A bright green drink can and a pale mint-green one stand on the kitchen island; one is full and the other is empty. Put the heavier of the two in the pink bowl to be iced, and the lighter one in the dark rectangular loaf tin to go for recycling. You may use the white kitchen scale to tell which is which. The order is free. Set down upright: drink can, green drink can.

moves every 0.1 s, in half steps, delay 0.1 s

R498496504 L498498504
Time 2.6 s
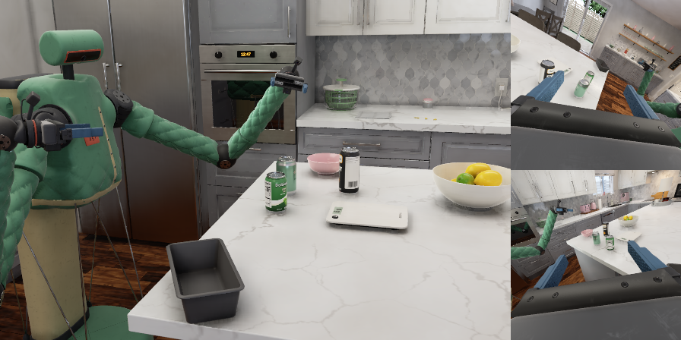C516 R397562563585507552553493415110e307674557 L529558720494507400403478504110e459647817

R511500510499502502500
R533508520499506506500
R558516531498510510500
R578520541498514514500
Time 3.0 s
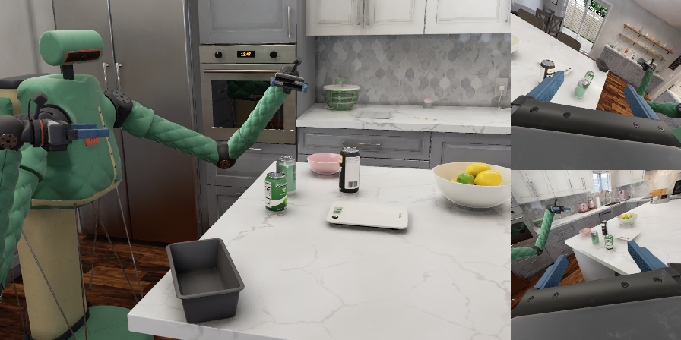C516 R404564567586511549550494413110e306672555 L529558721494507400403478504110e459647818

R587524545498516519500
R592526549497516521500
R590526548496516518500
R590526548496518518500e518434451
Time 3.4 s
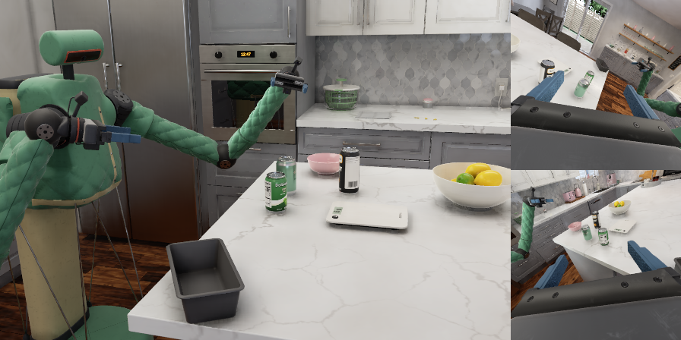C516 R421569575589522540542498409110e305664549 L529558720494507400403478504110e459647818

R593526547498518519500
R593524547498518519500
R585524544496518518500
R576520540497516516500e549416457
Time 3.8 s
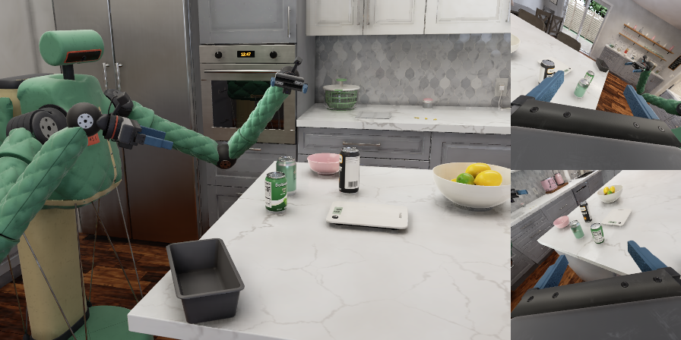C516 R441576584589535529530502405110e310649539 L529558720494507400403478504110e459647818

R571518537498514514500e553418463
R567518536498514514500e575444477
R565518535498512514500
R571518537498512514500
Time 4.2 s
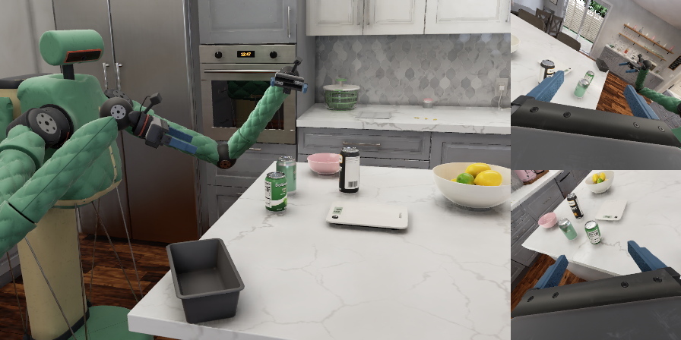C516 R458581592586547518519503402110e326633531 L529558721494507400403478504110e459647818

R580520542497516516500
R586524547498516519500
R588526548498516519500
R586528547496518518500
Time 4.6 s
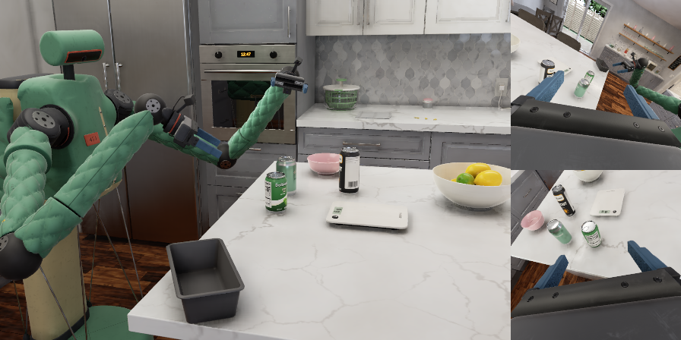C516 R474586600582557509509503400110e347633535 L529558720494507400403478504110e459647818

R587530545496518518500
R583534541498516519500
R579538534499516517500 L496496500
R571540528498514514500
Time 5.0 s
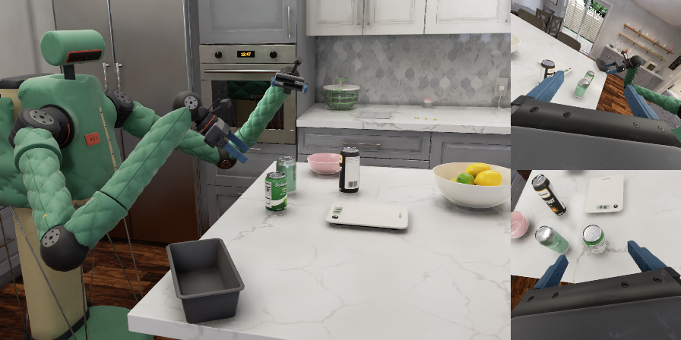C516 R495595609573569497494502400110e378633548 L529558721494507400403478504110e459647818

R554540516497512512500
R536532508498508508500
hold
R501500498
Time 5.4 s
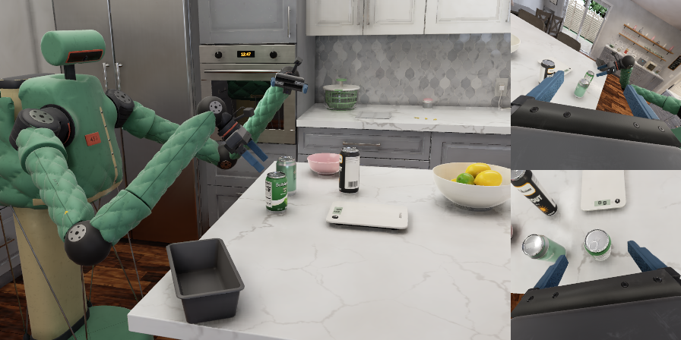C516 R504602612568573492489500401110e385633553 L529558721494507400403478504110e459647818

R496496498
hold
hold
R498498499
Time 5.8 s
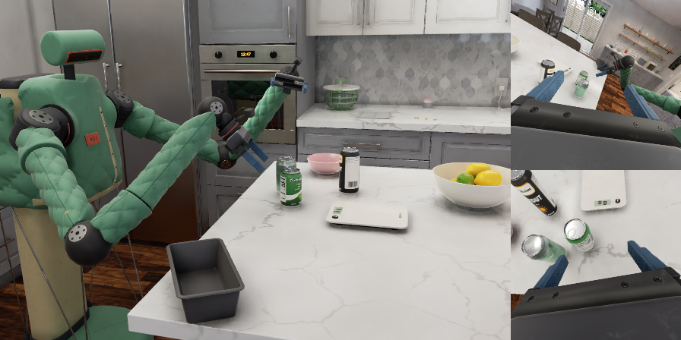C516 R504602612568573492489500401110e385634553 L529558721494507400403478504110e459647818

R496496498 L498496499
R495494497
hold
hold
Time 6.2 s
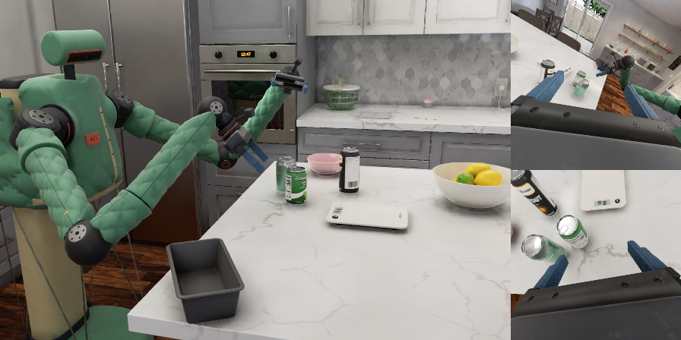C516 R503601611568573492489500401110e385634553 L529558721494507400403478504110e459647818

hold
R515498509500486500472
R533496520500472500500
R544496525500466500500
R544496525500464500500
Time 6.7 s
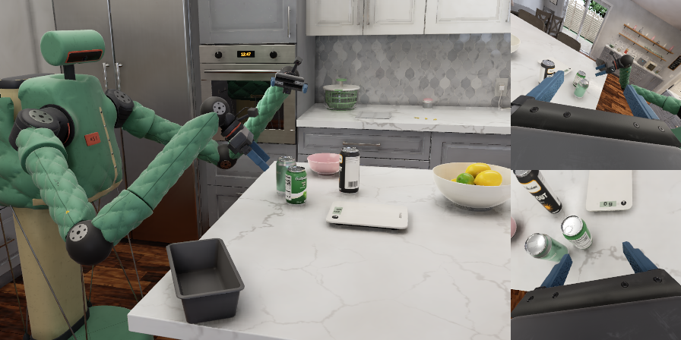C516 R507602613568573498498500400083e386633553 L529558721494507400403478504110e459647818

R540498523500464500500
R537502524501466498500
R537510524501464498500e525512527
R536518521500466500500
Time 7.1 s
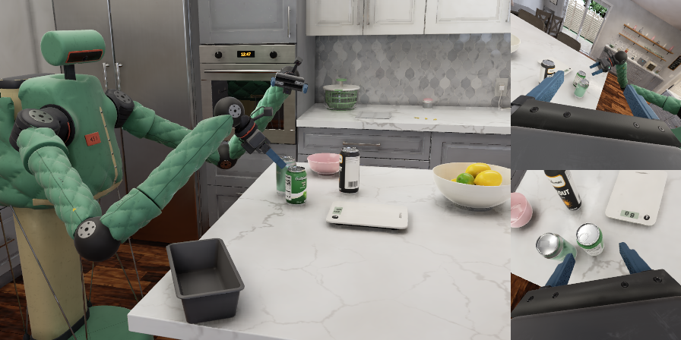C516 R516602619566573516524499403082e391632556 L529558721494507400403478504110e459647818

R541538521500478500500
R544556520
R543564518501498498500
R537558515
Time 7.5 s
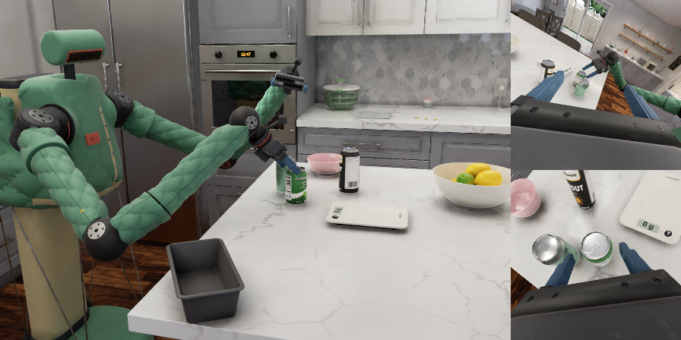C516 R526610623562574526539499408082e395635561 L529558721494507400403478504110e459647818

R527546513
R518530508
R508514502
R500502500
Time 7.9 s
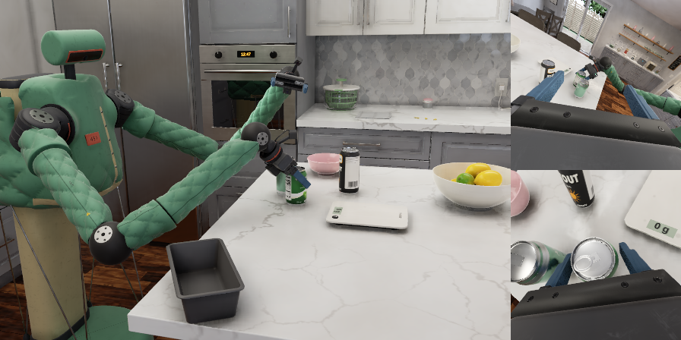C516 R533621626563573527540499408082e397640565 L529558721494507400403478504110e459647818

hold
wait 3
R498498499500500500497
hold
hold
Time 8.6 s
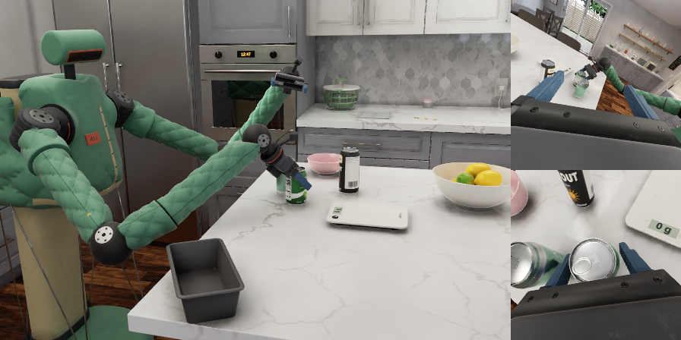C516 R533622626563573527540499408082e397640565 L529558721494507400403478504110e459647818

R496496498500500500497
hold
R496496498500500500497
hold
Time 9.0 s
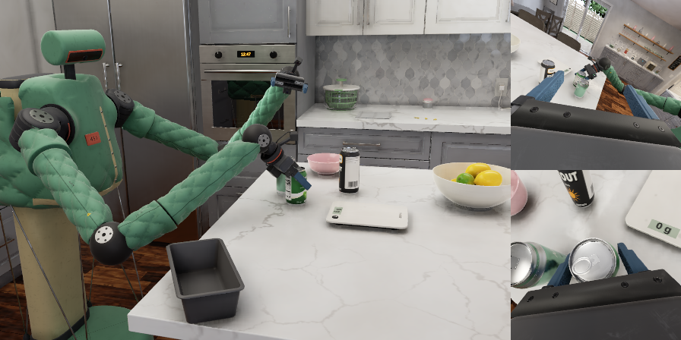C516 R533622626563573527540499408077e397640565 L529558721494507400403478504110e459647818

R498496499500500500497
hold
R498496499500500500497
hold
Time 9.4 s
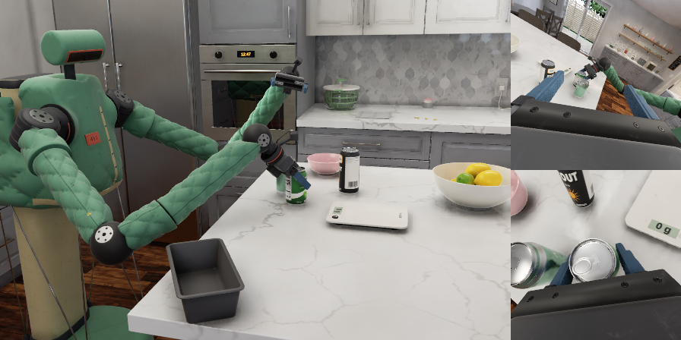C516 R533622626562573527540499408068e397639565 L529558721494507400403478504110e459647818

R496498498500500500497
hold
R496498498500500500497
hold
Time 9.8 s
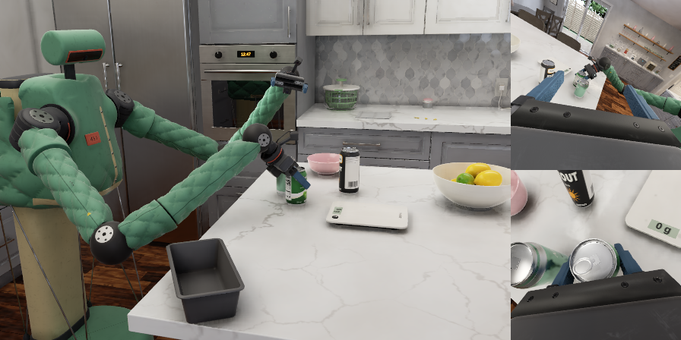C516 R533622626562574527540499408066e397639565 L529558721494507400403478504110e459647818

hold
R498484499501502498500
R499460497501504498500
R510434487500512500500
R528420473500524500500
R548426458500534500500 L496496500
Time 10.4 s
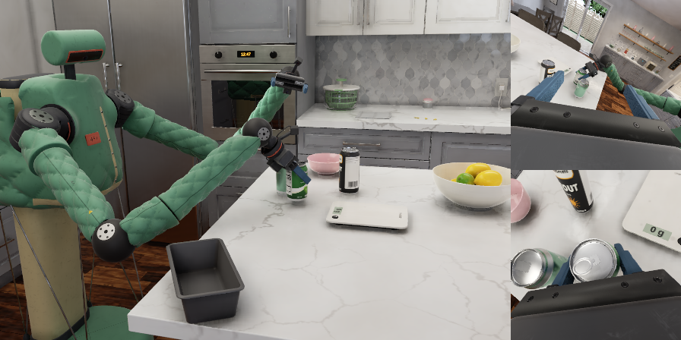C516 R535613624564573523534500406066e402633566 L529558721494507400403478504110e459647818

R563450445500538500497e551464533
R573470437500538500500
R576488436500538500500
R577492434499540497500
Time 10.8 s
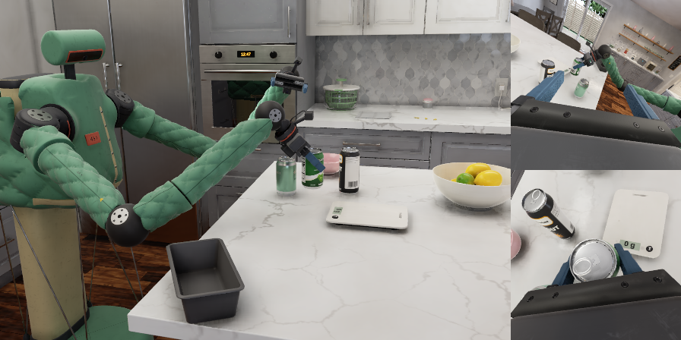C516 R547605615567574508511500401066e409627570 L529558721494507400403478504110e459647818

R575496433499540497500
R575496433498538499500
R575496433498538499500
R573504437500538500500e553446551
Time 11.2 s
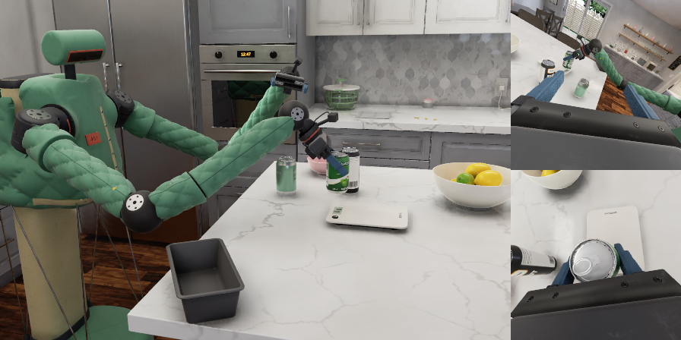C516 R566605599566573486480500402066e420617579 L529558721494507400403478504110e459647818

R565516442500536500500e550438545
R552522449499532497500e540442536
R531528466499526497500e526454525
R514524480499516497500e519472520
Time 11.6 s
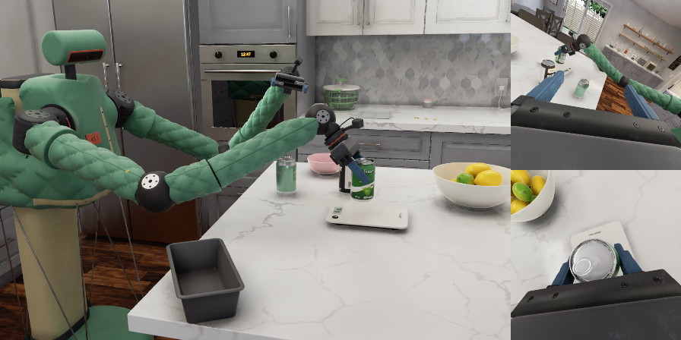C516 R580609589561573471457500410066e426606584 L529558721494507400403478504110e459647818

R501510487500508500500e515486520
R495500496500502500500
hold
hold
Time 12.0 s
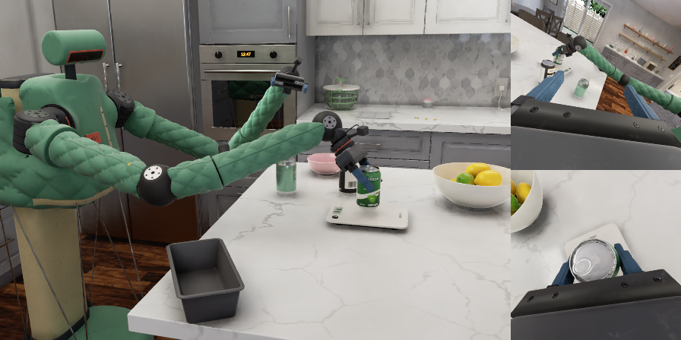C516 R581612587560573467452500412066e427605583 L529558721494507400403478504110e459647818

hold
R498508499
R499520497
R497522497
